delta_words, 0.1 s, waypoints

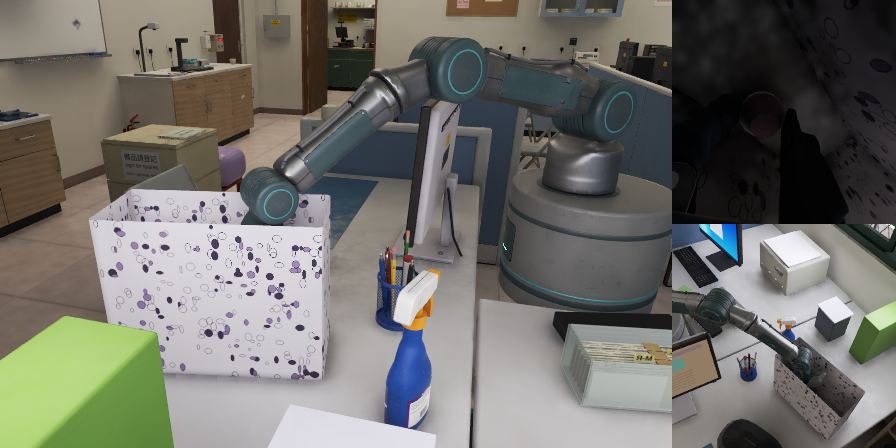R -167 495 743, -26 97 -4, -83 -24 -51, 52. Camera 543, 0 37 93, 100 -1 0

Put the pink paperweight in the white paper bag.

R left 2 down 10 near 1 tipaway 0 close 10
